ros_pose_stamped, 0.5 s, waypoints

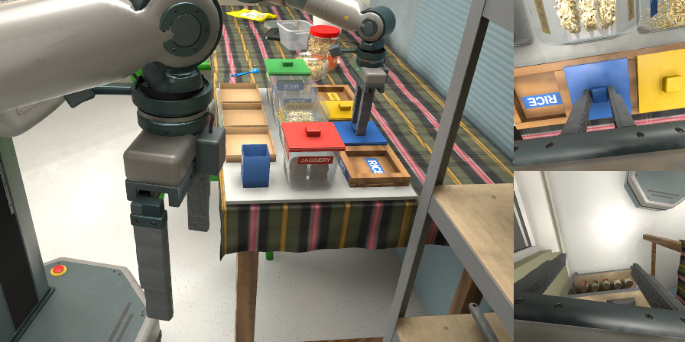R 547 -442 245, 0 0 -100, 0 100 0, 128. L 768 317 65, 0 0 -100, -27 96 0, 33. Base. Camera 682 -825 607, -12 84 -52, 98 17 4
right_pose: {position: {x: 0.5473, y: -0.4421, z: 0.2450}, orientation: {x: 0.000, y: -1.000, z: -0.001, w: 0.001}}
right_gripper: {position: 0.1280}
left_pose: {position: {x: 0.7676, y: 0.3165, z: 0.0645}, orientation: {x: 0.136, y: -0.991, z: -0.002, w: 0.001}}
left_gripper: {position: 0.0331}
base: {forward: 0.0000, left: 0.0000, turn_left: 0.000}

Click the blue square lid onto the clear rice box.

right_pose: {position: {x: 0.5472, y: -0.4421, z: 0.2449}, orientation: {x: 0.000, y: -1.000, z: -0.001, w: 0.001}}
left_pose: {position: {x: 0.7671, y: 0.3166, z: 0.0647}, orientation: {x: 0.136, y: -0.991, z: -0.002, w: 0.001}}
left_gripper: {position: 0.0244}
